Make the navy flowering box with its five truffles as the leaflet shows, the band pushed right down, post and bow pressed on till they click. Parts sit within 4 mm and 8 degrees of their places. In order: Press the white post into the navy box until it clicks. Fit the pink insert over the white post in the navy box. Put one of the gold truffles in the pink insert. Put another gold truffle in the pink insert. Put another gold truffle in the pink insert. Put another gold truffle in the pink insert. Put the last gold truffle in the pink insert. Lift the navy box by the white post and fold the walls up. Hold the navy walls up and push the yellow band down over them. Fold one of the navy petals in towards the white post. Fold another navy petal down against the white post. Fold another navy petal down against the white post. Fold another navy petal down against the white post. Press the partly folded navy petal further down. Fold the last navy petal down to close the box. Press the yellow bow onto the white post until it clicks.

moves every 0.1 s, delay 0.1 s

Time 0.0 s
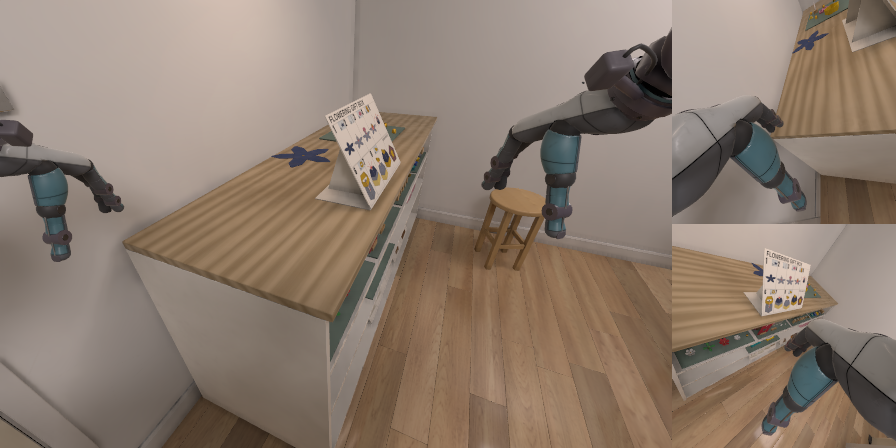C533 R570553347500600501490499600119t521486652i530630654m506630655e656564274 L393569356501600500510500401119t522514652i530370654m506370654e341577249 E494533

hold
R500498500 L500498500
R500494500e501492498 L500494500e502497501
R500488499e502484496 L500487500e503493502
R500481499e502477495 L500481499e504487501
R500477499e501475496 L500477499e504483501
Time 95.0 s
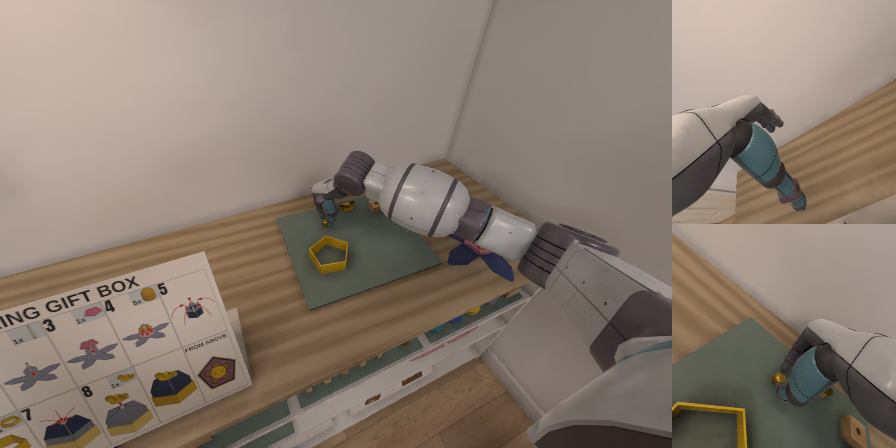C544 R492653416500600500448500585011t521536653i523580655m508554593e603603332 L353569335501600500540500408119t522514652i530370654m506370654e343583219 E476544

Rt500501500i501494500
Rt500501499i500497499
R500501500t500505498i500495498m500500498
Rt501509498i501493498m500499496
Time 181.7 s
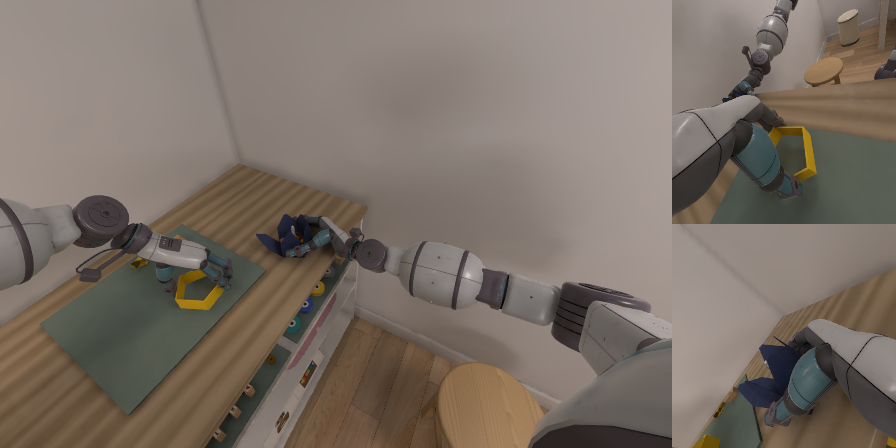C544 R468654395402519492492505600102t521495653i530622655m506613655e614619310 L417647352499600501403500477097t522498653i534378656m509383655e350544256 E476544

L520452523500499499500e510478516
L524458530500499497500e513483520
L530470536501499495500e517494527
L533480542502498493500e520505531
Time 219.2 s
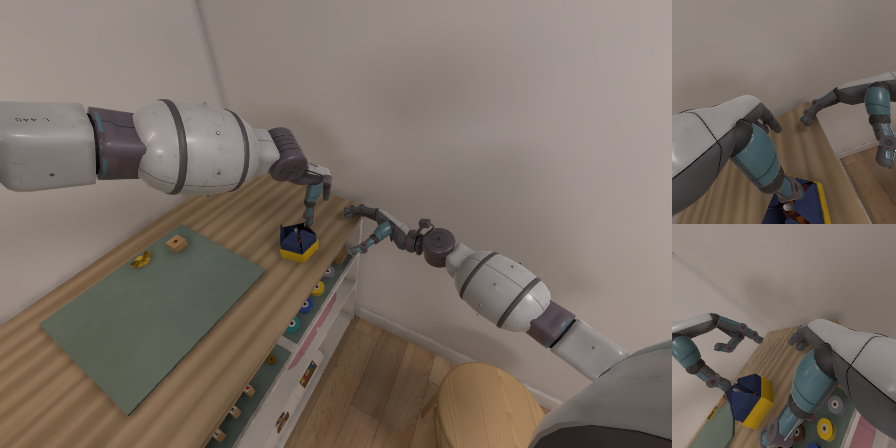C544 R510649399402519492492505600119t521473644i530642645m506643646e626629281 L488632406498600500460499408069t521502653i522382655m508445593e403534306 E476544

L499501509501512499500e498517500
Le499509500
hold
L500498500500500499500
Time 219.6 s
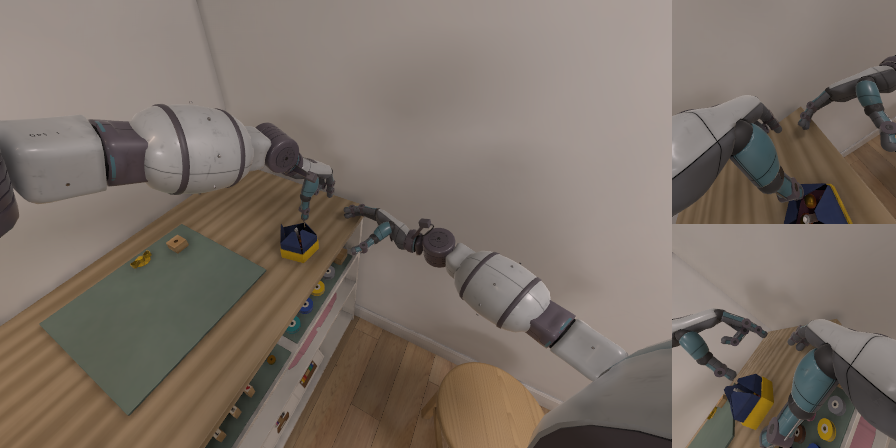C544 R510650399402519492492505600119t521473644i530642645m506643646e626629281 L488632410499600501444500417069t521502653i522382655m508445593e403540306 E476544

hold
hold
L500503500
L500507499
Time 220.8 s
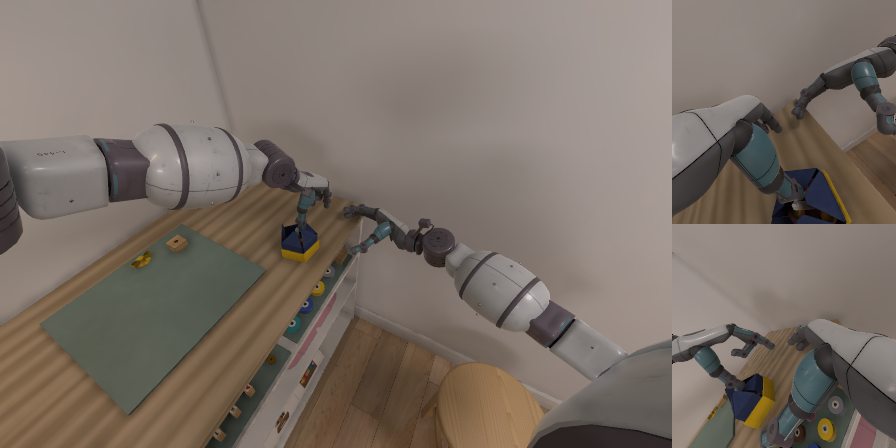C544 R510650399402519492492505600119t521473644i530642645m506643646e626629281 L485641409499600500444500417070t521504653i522382655m508445593e401545306 E476544

L500508500t501497501e500505500
Le500501499
L500495500t501498500
L501489500
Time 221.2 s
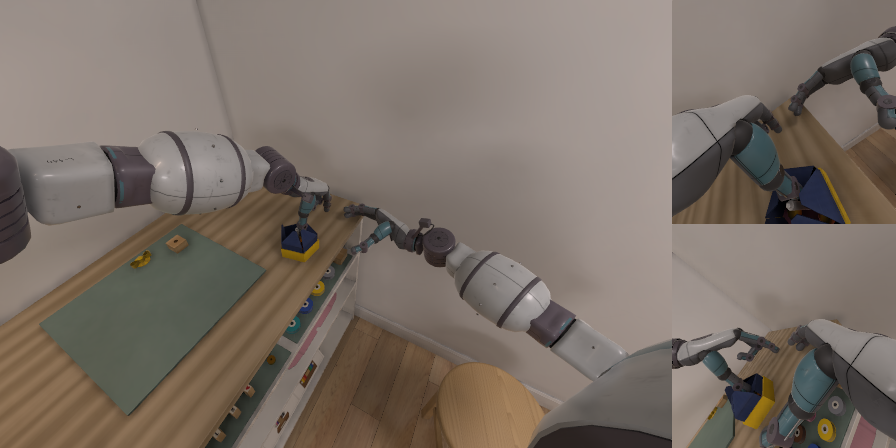C544 R510650399402519492492505600119t521473644i530642645m506643646e626629281 L485645408499600500444500417068t521502654i522382655m508445593e402547306 E476544

L501479501
L500471501500501500500t500501500e495484498
L492469497500506500500e487486493
L481475489500511500500e476496487
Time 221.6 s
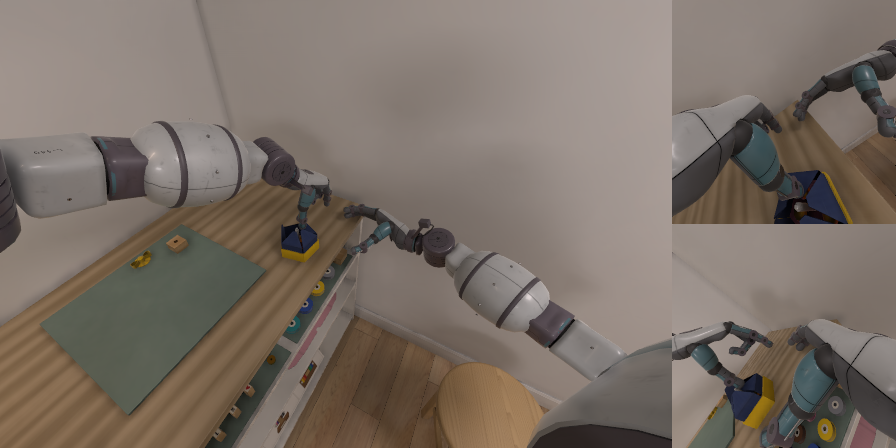C544 R510650399402519492492505600119t521473644i530642645m506643646e626629281 L485639409499600501444500417067t522501654i522382655m508445593e400543305 E476544

L464484480500517499500e461510477
L451492472499522499500e454523470
L444498468499525499500e453529466
L444498468499526499500e459528467
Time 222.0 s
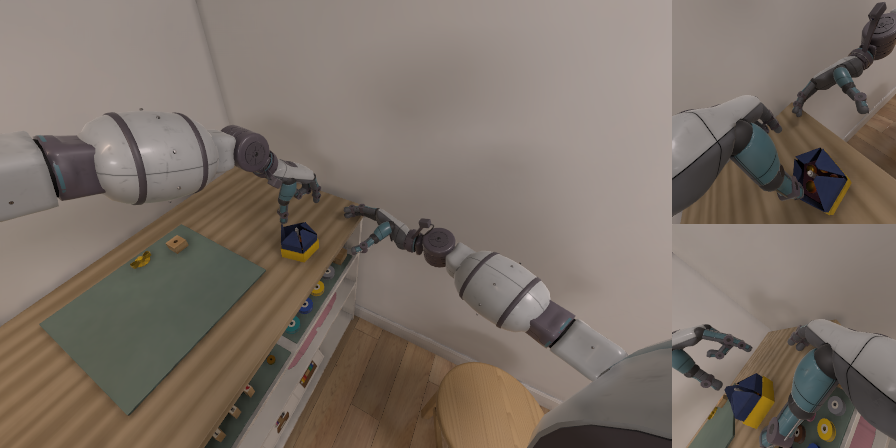C544 R510650399402519492492505600119t521473644i530642645m506643646e626629281 L473630402499600501427500431068t522502654i522382655m508445593e387545297 E476544

L448500469499524500500e467525471
L455501473499522500500e476519476
L468502481499515500500
L481504489498509500500
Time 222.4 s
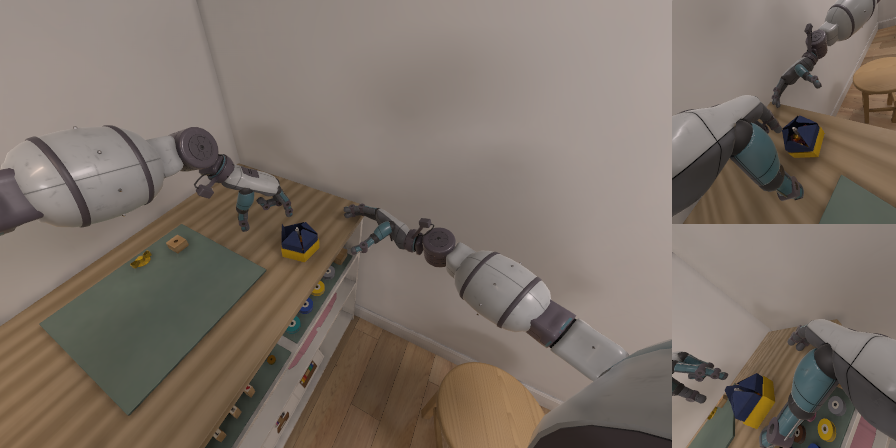C544 R510649399402519492492505600119t521473644i530642645m506643646e626629281 L455629391499600502410500456068t522502654i522382655m508445593e373554285 E476544

L493504496498504500500
hold
L500500500
hold
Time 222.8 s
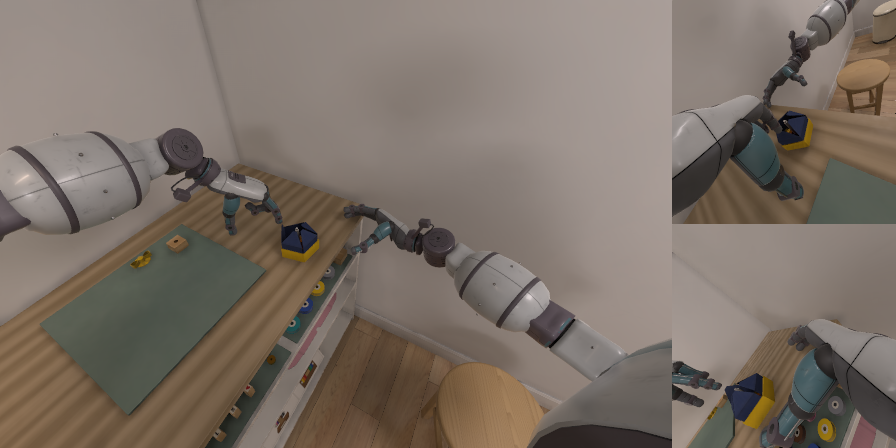C544 R510650399402519492492505600119t521473644i530642645m506643646e626629281 L447631387500600501406500467068t522502654i522382655m508445593e371556283 E476544

hold
hold
L501503501
L502506502
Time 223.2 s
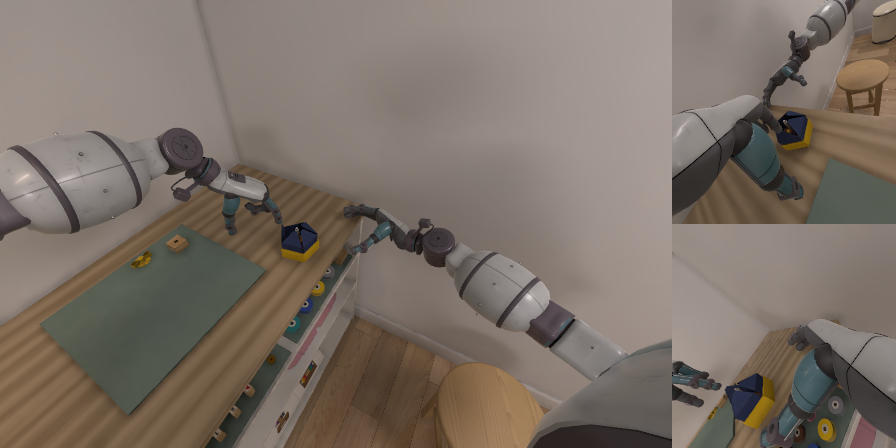C544 R510650399402519492492505600119t521473644i530642645m506643646e626629281 L447631387500600501406500466068t522502654i522382655m508445593e371556283 E476544

L506509501
L510509501
L513509500
L513509500
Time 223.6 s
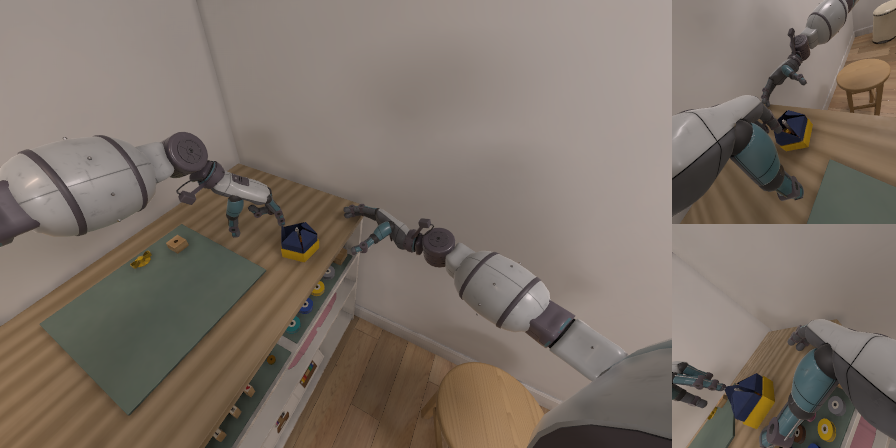C544 R510650399402519492492505600119t521473644i530642645m506643646e626629281 L450633388500600500406500466068t522502654i522382655m508445593e372558284 E476544

L511511500
L508514500e505504504
L504517500
L501518500
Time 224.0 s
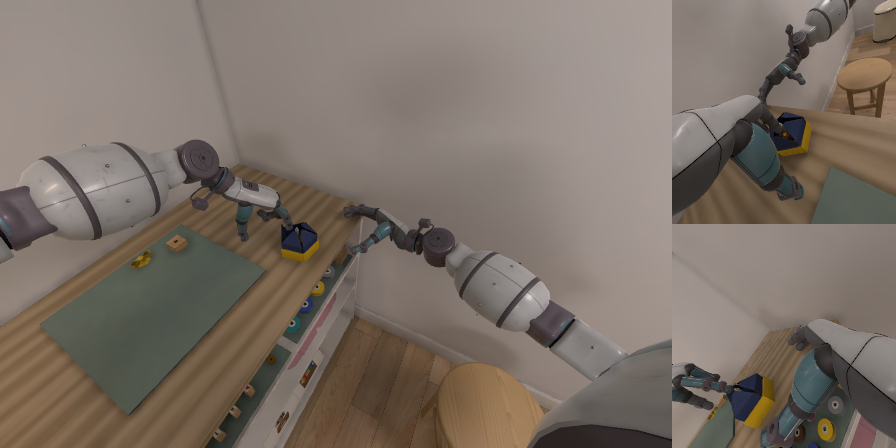C544 R510650399402519492492505600119t521473644i530642645m506643646e626629281 L454638388500600500406500466068t522502654i522382655m508445593e374560286 E476544

L500516500
L500512500
hold
hold
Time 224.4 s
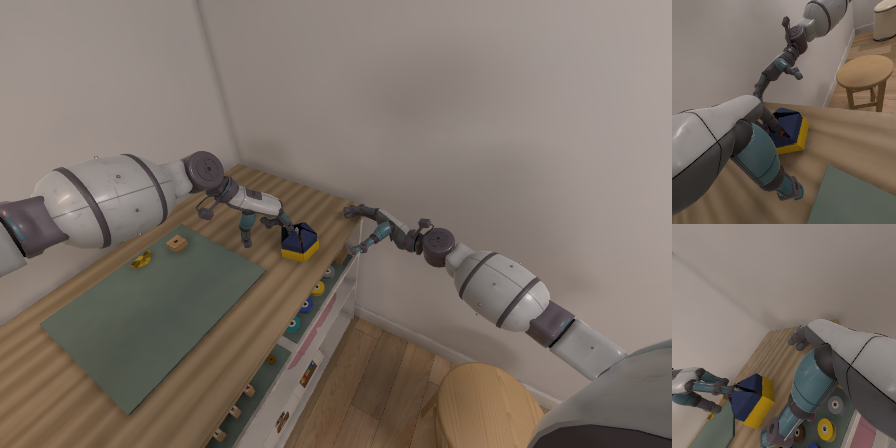C544 R510650399402519492492505600119t521473644i530642645m506643646e626629281 L454644388500600501406500466068t522502654i521382655m508445593e376563286 E476544

L499498499m500501499
L498491500i500500499
L496478500t500497500i500504500e496484500
L496467500t500493500i500507500e495478500
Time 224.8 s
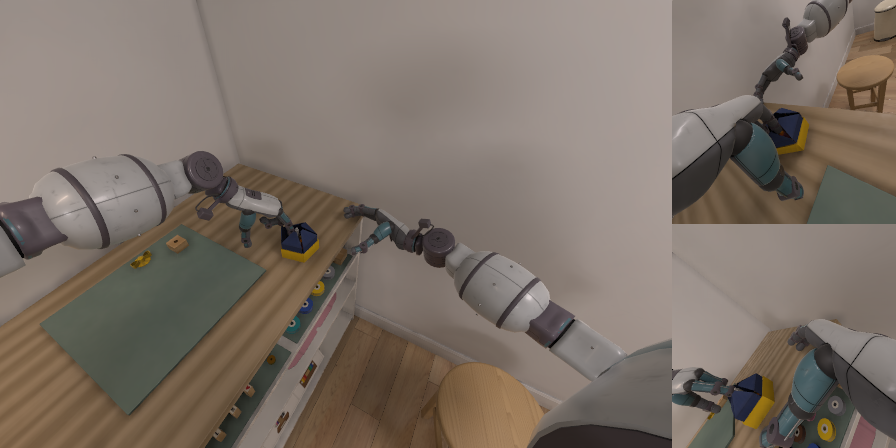C544 R510650399402519492492505600119t521473644i530642645m506643646e626629281 L454643388500600501406500466068t522502654i522382655m508446593e375563286 E476544

L496468500t500490499i500510500
L498478500t500491500i500511500
L498490500t500491500i500511500
Lt500490500i500511500
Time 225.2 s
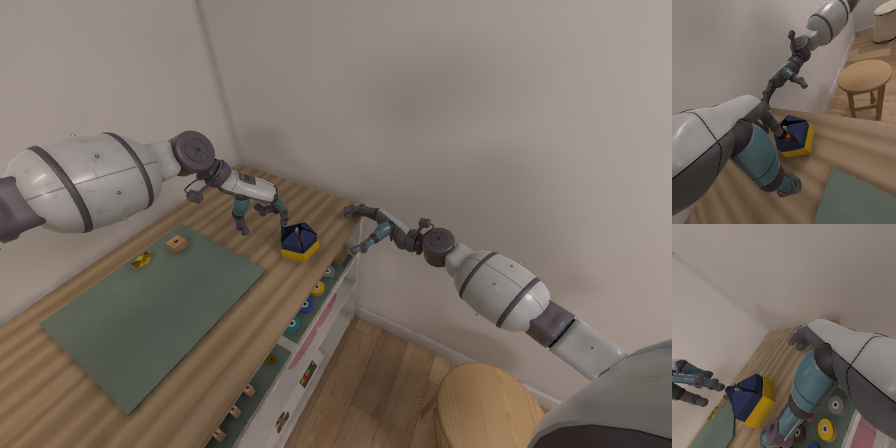C544 R510650399402519492492505600119t521473644i530642645m506643646e626629281 L453631388500600501406500466053t522492653i522393655m508446592e373556286 E476544

Lt500491500i500511500
Lt499491500i500511500
L500499500t500491500i501511500
Lt500491500i501510500
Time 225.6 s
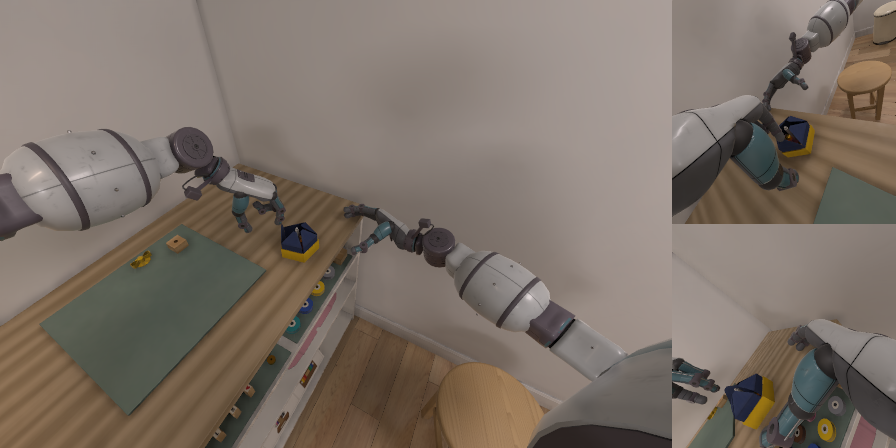C544 R510650399402519492492505600119t521473644i530642645m506643646e626629281 L453630388500600501406500466037t522483653i522405655m508446592e373556285 E476544

Lt500490500i501505500
Lt500501500i500501500
Lt500497499i500506499m500499499
Lt500500499i500501500m500499501
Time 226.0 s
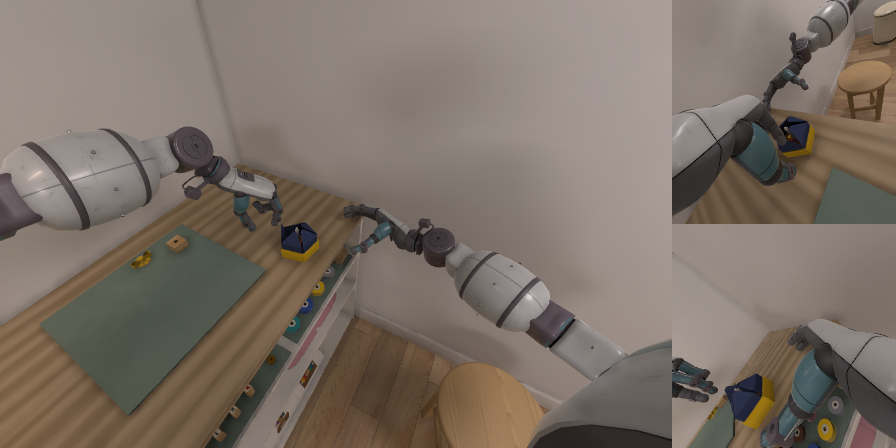C544 R510650399402519492492505600119t521473644i530642645m506643646e626629281 L452630388500600501406500466021t521472654i523414655m508446592e373556285 E476544

Lt500495500i500502500
Lt500496500m500500501
Lt500496500
L499500500t500504500i499494500
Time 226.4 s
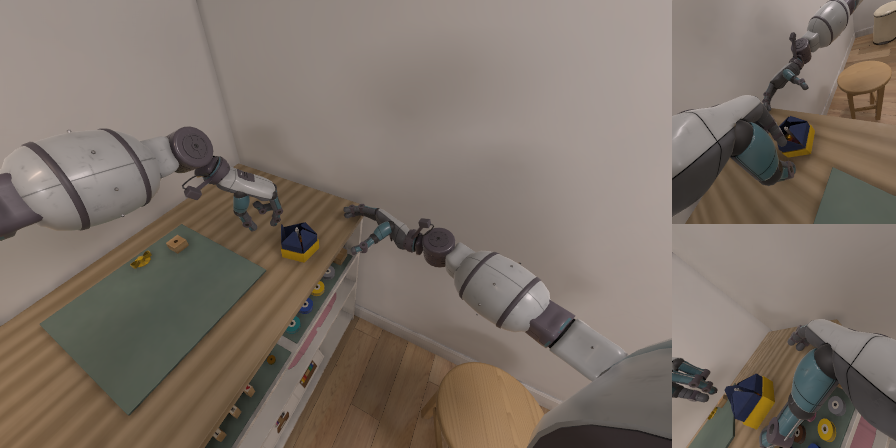C544 R510650399402519492492505600119t521473644i530642645m506643646e626629281 L452630388500600501406500466018t522469653i523417655m509445593e373556285 E476544

Lt500509500i499490500
L497501499500499500500t500512500i499488500
L496501499500497500500t500512500i499488500
L494501498500496500500t500511500i500489500
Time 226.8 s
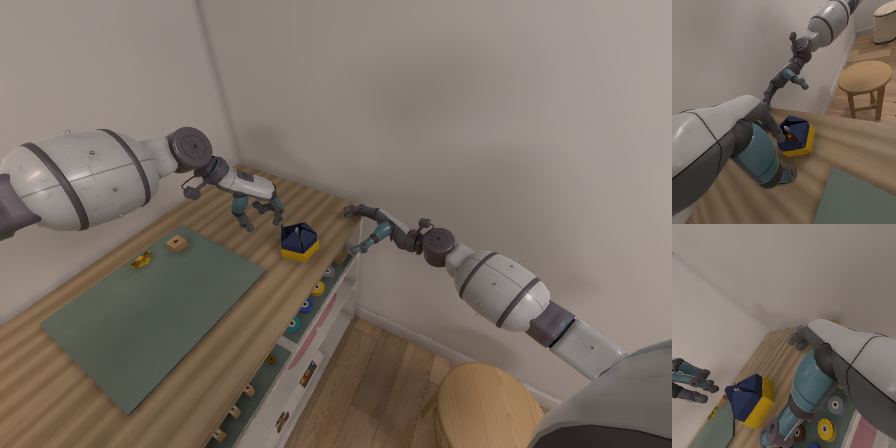C544 R510650399402519492492505600119t521473644i530642645m506643646e626629281 L452630388500600500406500466032t522478653i522406655m509446593e373556285 E476544

L493500498500496500500t500511500i500489500
L493500497500497500500t500511500i500489500
L494501498500497500500t500512500i500489500
L495501499500497500500t500512500i500489500
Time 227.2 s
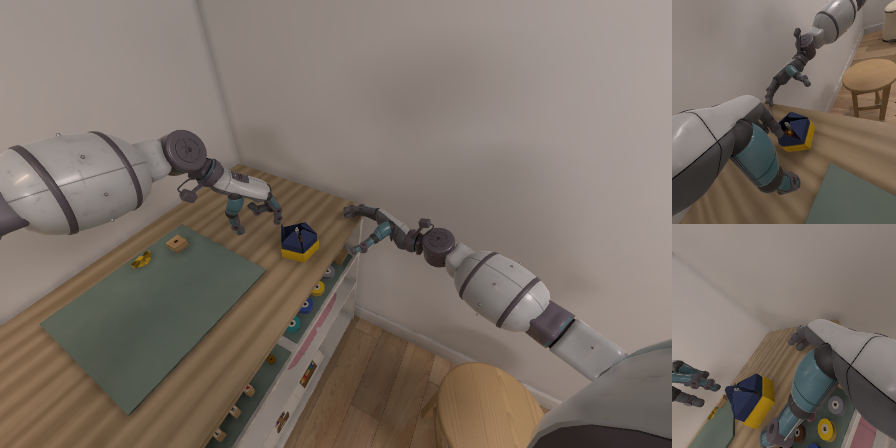C544 R510650399402519492492505600119t521473644i530642645m506643646e626629281 L449630387500600501408500461053t522492653i522392655m509446593e370555283 E476544

L496501499t500509500i500492500
L498500499500499500500
L499500500
hold
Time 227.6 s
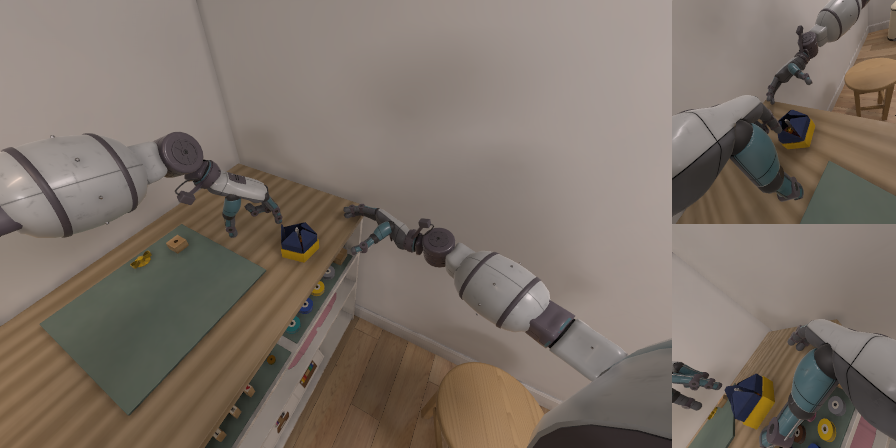C544 R510650399402519492492505600119t521473644i530642645m506643646e626629281 L448631386500600500409500458068t521502653i521382655m509446593e369555282 E476544

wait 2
L501503499
L502506499e502499502
L506509500
L510508501
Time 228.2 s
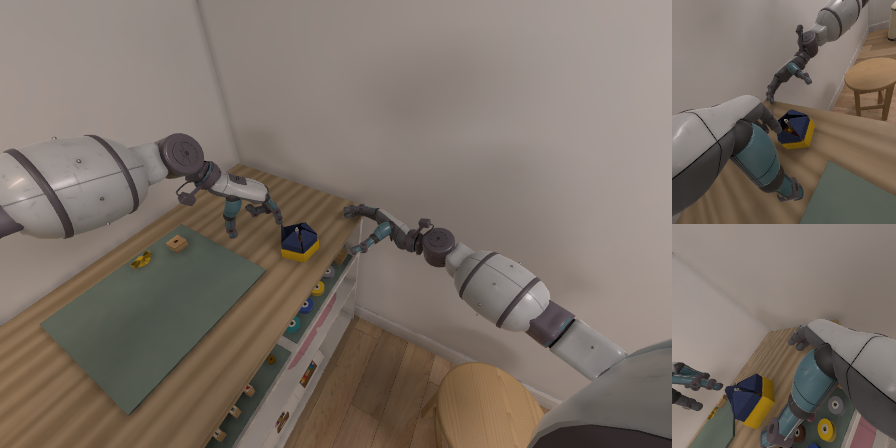C544 R510650399402519492492505600119t521473644i530642645m506643646e626629281 L448632386500600500409500458069t521503653i521382655m509446593e369555282 E476544

L513509500
L513508500
L511511500
L508515500
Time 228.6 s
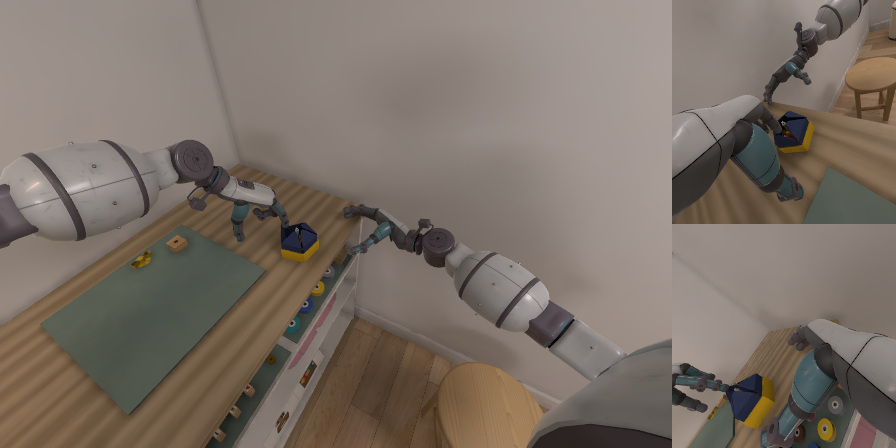C544 R510650399402519492492505600119t521473644i530642645m506643646e625630281 L452635387500600500409500458069t521503653i521382655m509446593e371557284 E476544

L504518500
L501518500e503507502
L500515500
L500511500
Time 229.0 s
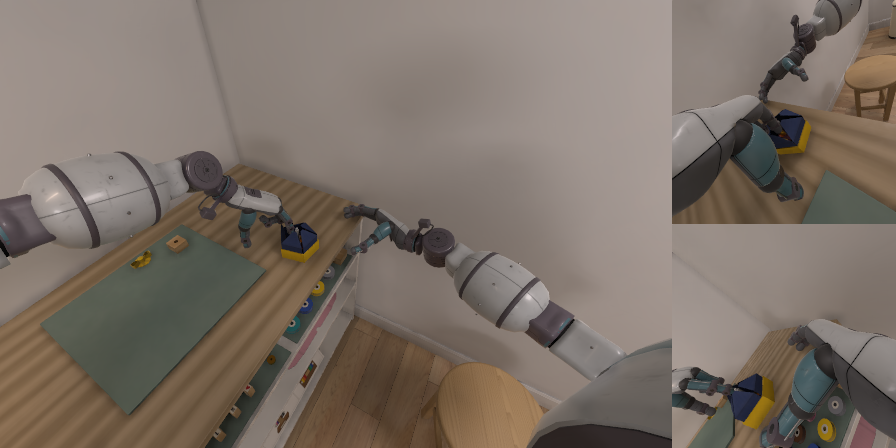C544 R510650399402519492492505600119t521473644i530642645m506643646e626629281 L455642387500600500409500458069t521503653i521382655m509446593e373560285 E476544

L501507499
L500504499
L499498499
L499489500t500498500i500501500
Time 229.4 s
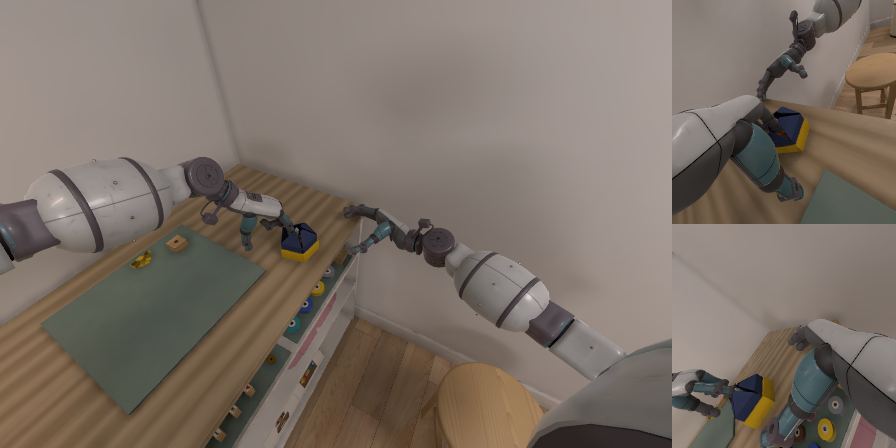C544 R510650399402519492492505600119t521473644i530642645m506643646e625629281 L455644387500600501409500458068t521503653i521382655m509446593e373562285 E476544

L498474501t500495500i500504500
L496467500t500491500i500507500e495481499
L495469500t500490500i500510500e495481498
L496478499t500489500i500511500
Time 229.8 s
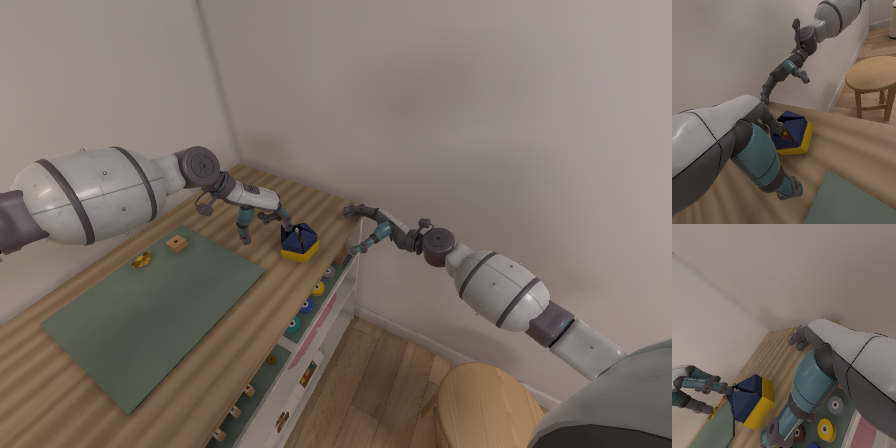C544 R510650399402519492492505600119t521473644i530642645m506643646e626629281 L454636387500600501409500458061t522498653i521386655m509446593e372557284 E476544

L498489500t500489500i500510500
Lt500489500i500510500
Lt500490500i500510500
Lt500491500i501511500
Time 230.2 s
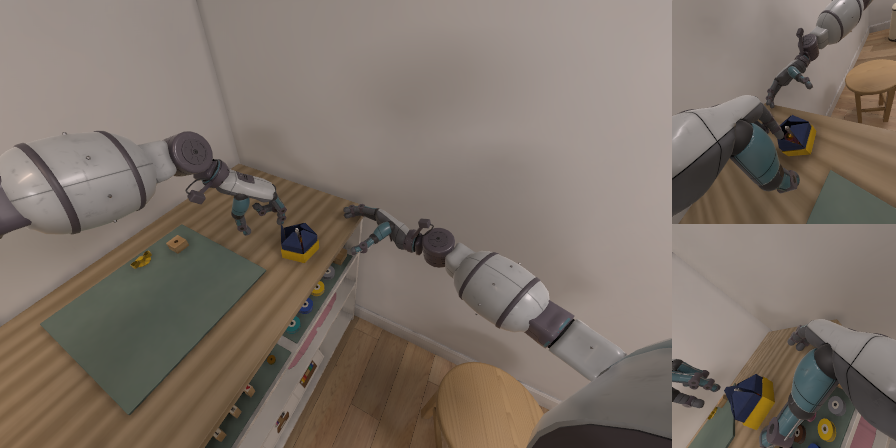C544 R510650399402519492492505600119t521473644i530642645m506643646e626630281 L453630387500600501409500458042t522485653i521399655m509446593e371554283 E476544

Lt500491500i501511500
Lt500491500
Lt499491500i500506500
Lt500501500
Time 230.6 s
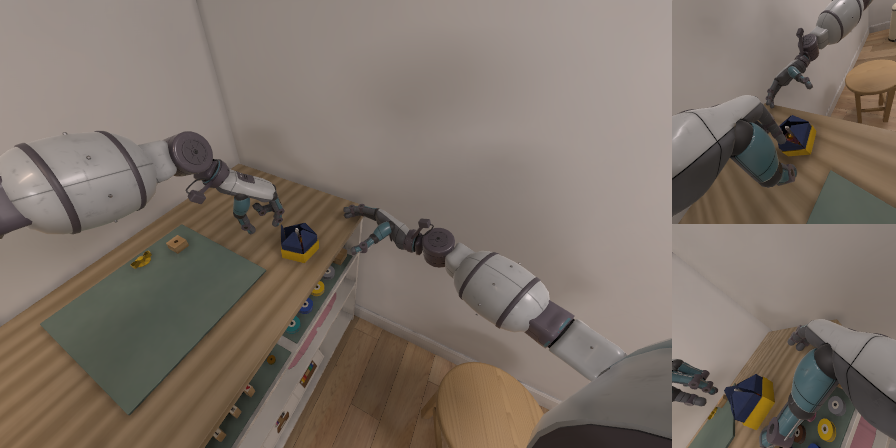C544 R510650399402519492492505600119t521473644i530642645m506643646e626629281 L453630387500600500409500458024t522473653i522412655m509446593e371554284 E476544

Lt500497499i501508499m500500498
R499500500t500502501i500500501m500498501 Lt500502500i500498500m500500501
R495501498t500505503i500497503m500495503 L499500501500501500500t500504500i499493500m500500501
R488502495500501500500i500496503 L498501501500503500500t500509500i498487500m500500501
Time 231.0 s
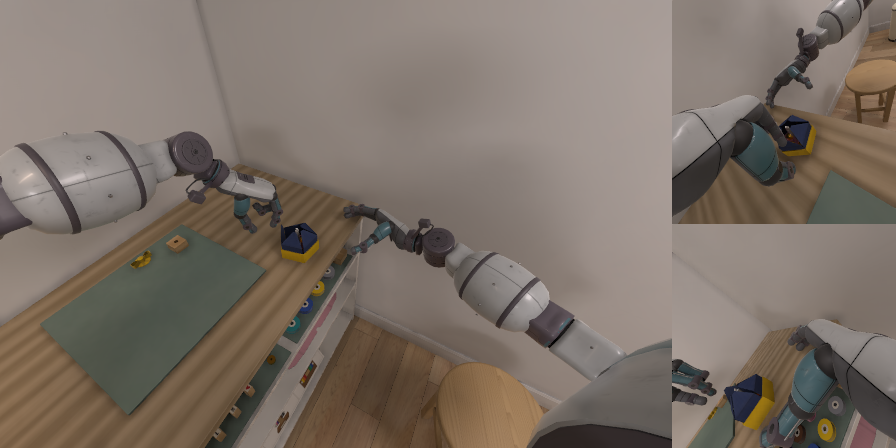C544 R510650399402519492492505600119t521473644i530642645m506643646e626629281 L453630387500600500409500458019t521470653i523418655m509446592e371554284 E476544

R478505490500503500500i500494504m500496503 L496501503500506500500t500511500i499488500
R469506488500504500500m500497502 L493502503500508500500t500512500i499488500
R462506487500504500500i500497502m500498502e501492517 L491502505500509500500t500512500i500489500
R459505489500503500500t500502501e502483529 L490503506500511500500t500512500i500489500
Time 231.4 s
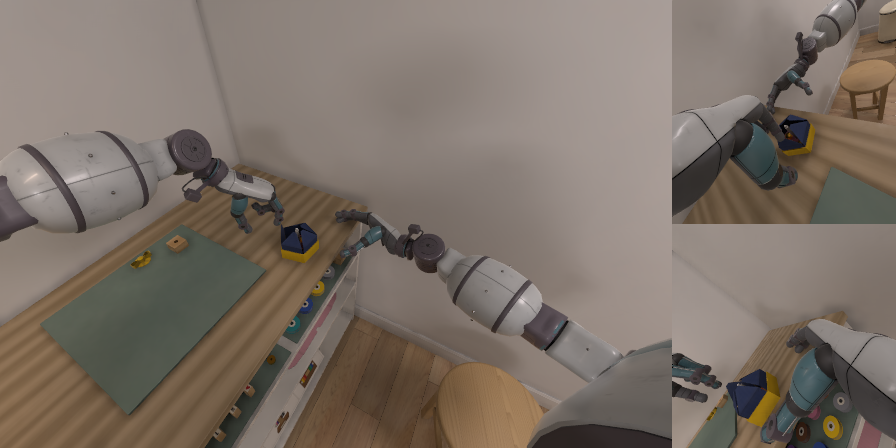C544 R502652396402519495495505600119t521478647i530637650m506638650e625629282 L451631388500600501406500465037t521481653i521402655m509446593e372556284 E476544

R460505491500502500500t500501500i500497501 L490503507500512500500t500512500i500489500
R463502495t500505501i500496501m500497500 L490502507500512500500t500511500i500489500
R466503497t500501501i500500499m500499500 L490504506499511501500t500510500i500490500
R469502499i500502499 L489503506500511501500
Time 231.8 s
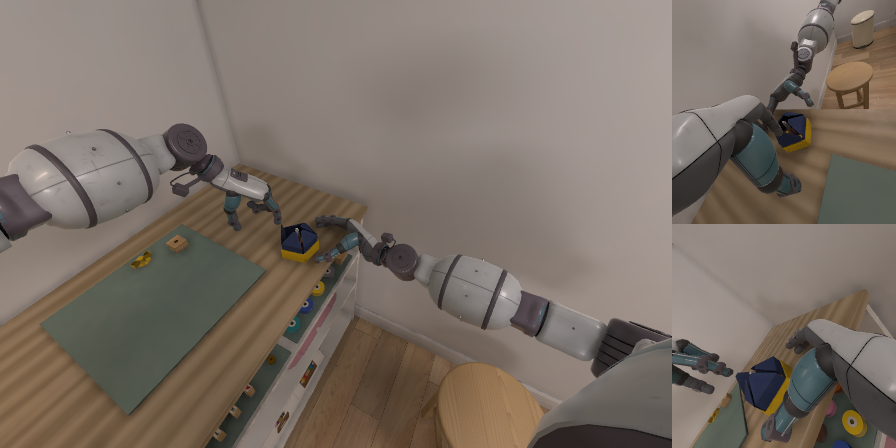C544 R488653393402518498499505600119t521480648i530635651m506637651e625621296 L448631390500600501402500478056t521494653i521390655m509446593e376560287 E476544

R471502499m500501500 L491503505500510501500e511501510
R475501499m500501500 L493502504500509500500e510500508
R482501499 L494501503500506500500
R489500500 L497501502500504500500
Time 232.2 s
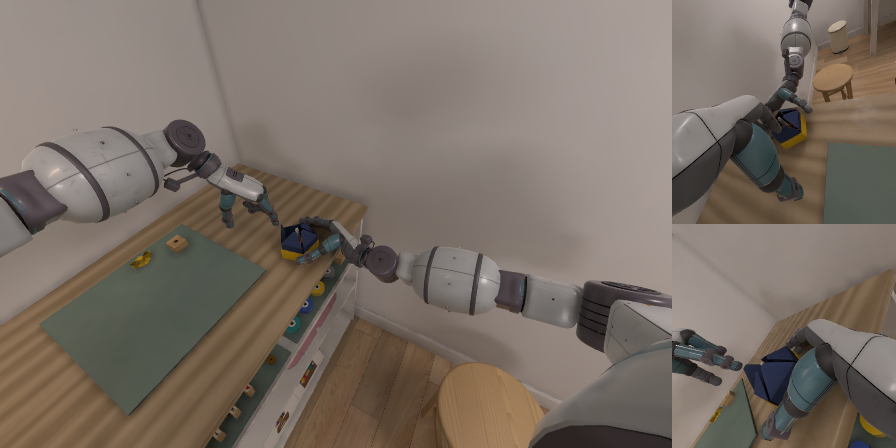C544 R474653392402518498499505600119t521481649i530636650m506636651e621614309 L444633392500600501400500494069t521503653i521381655m509446593e380561290 E476544

R495501500
L500499500
R500500500
Rt500502501i500498501m500498501
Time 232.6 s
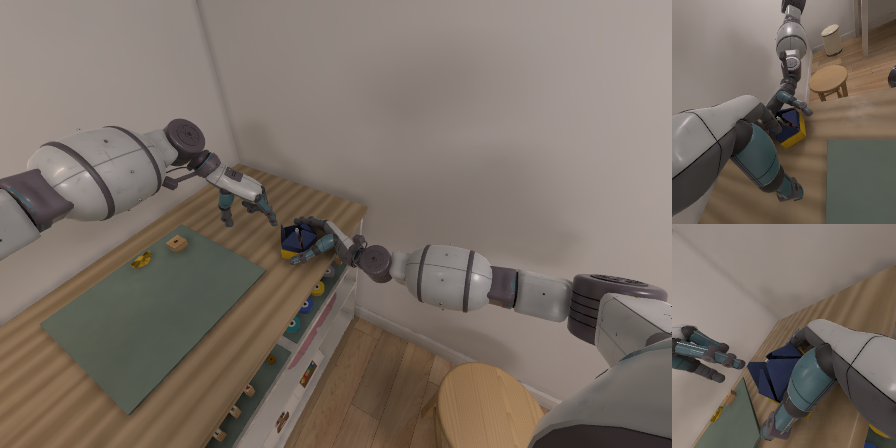C544 R471654392402518498498505600119t521481649i530636650m506636651e618614312 L443633392500600501400500498069t521503653i521381655m509446593e381561291 E476544

Rt500505503i500495503m500495503
Rt500508504i500492504m500491503
Rt500511503i500490503m500489502
Rt501511502i500489502m500489501
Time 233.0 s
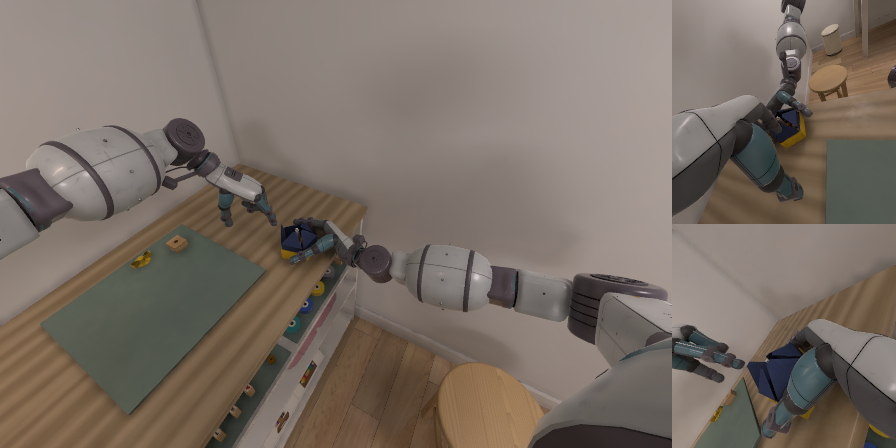C544 R471654392402518498498505600119t521484651i530632652m506631654e619614312 L443633392500600501400500498069t521503653i521381655m509446593e381561291 E476544

R500500500500501500500t500501501i500501500m500503500
Rt500501501i500503500m500505500
Ri500502500
Rt500507502i500493502m500496500
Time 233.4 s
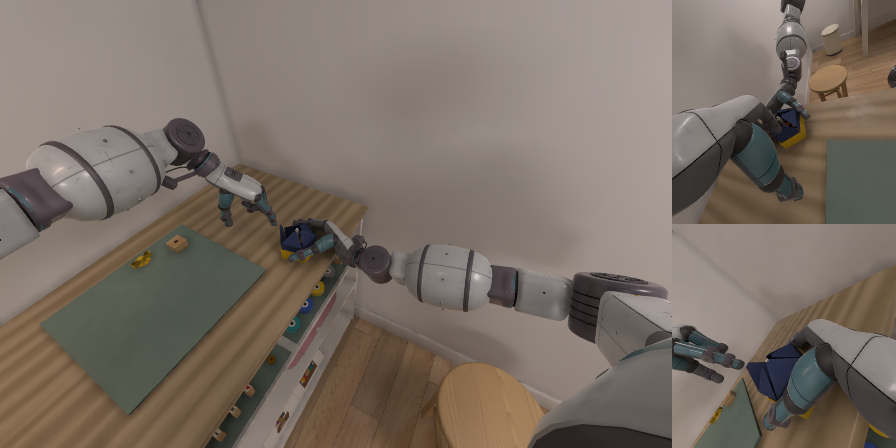C544 R471654393402518498499505600118t521490653i530629654m506628654e619613312 L443633392500600501400500498069t521503653i521381655m509446593e381561291 E476544

hold
hold
hold
L500501500
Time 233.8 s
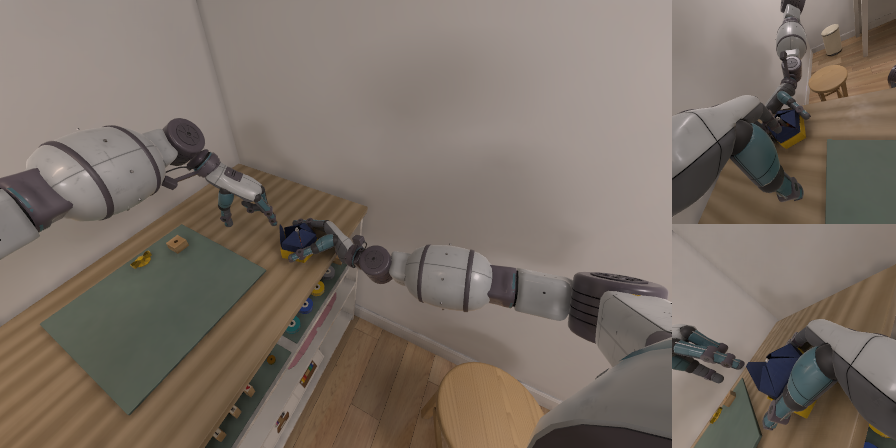C544 R471654392402518498499505600114t521491653i530627654m506624654e619613312 L443633392500600501400500498069t521503653i521381655m509446593e381561291 E476544

L501503501
L504504501
L508505501
L511505501
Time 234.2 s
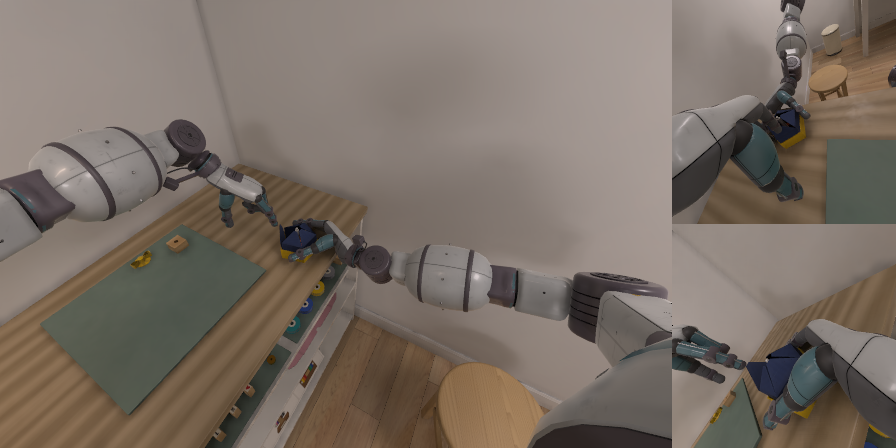C544 R471654392402518498499505600114t521492653i530627654m506624654e619613312 L443634393500600501400500498069t521503653i521381655m509446593e382562292 E476544

L513504500
L514503500
L512503500
L509503500i500500499
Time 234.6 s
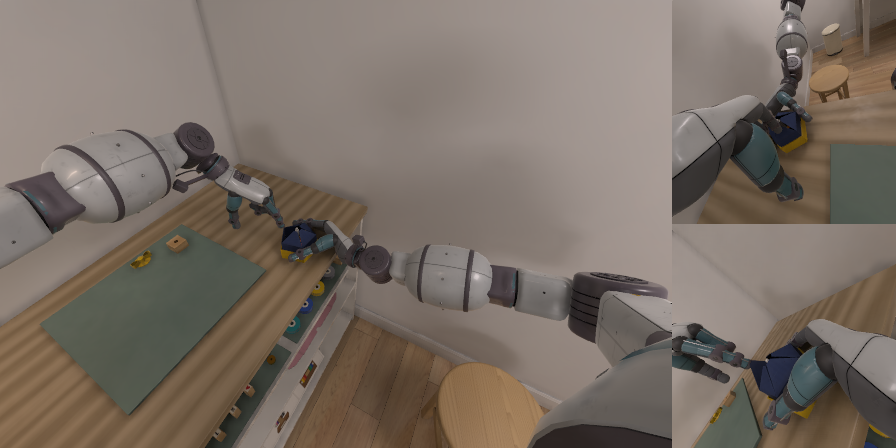C544 R471654392402518498499505600114t521491653i530627654m506624654e619613312 L448636393500600501400500498068t521503653i521382655m509446593e383563293 E476544

hold
L501501500
Li500498499
Li500497500
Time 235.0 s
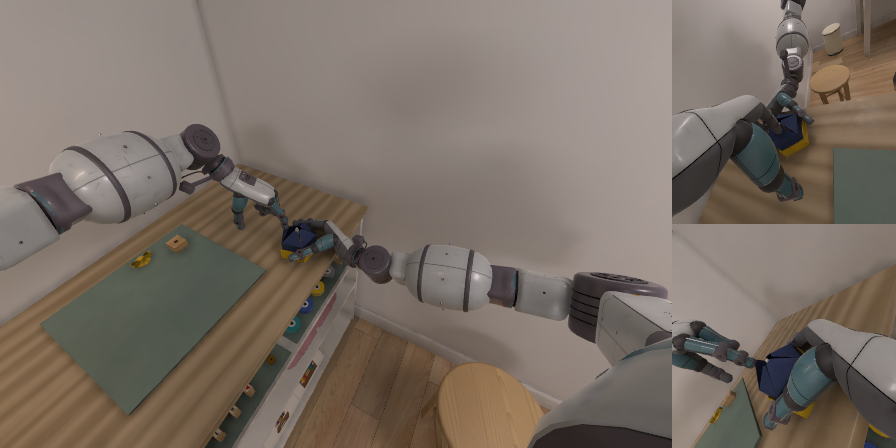C544 R471654392402518498499505600114t521492653i530627654m506624654e619613312 L450636393500600501400500498068t521503653i521384654m509446593e384564293 E476544

hold
L502501500
L504502500
L507505501
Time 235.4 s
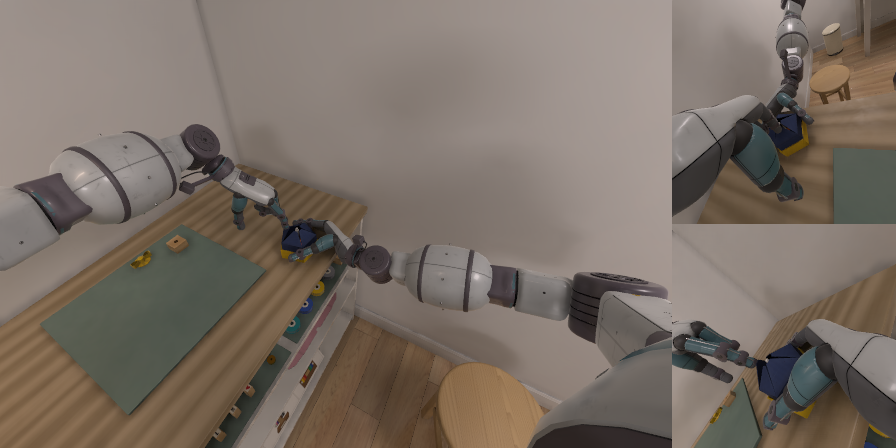C544 R471654392402518498499505600114t521492653i530627654m506624654e619613312 L450636393500600501400500498069t521503653i521382655m509446593e384564293 E476544

L508509501e505501504
L507513500
L503515500
L501515500
